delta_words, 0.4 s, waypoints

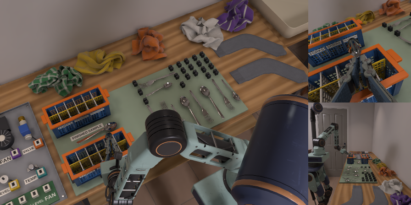R -140 1157 504, -21 46 86, 97 -3 25, 4. Base. Camera 2134, 2 86 51, 100 -2 0

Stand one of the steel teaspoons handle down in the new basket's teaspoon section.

R right 0 open 15 B500500500
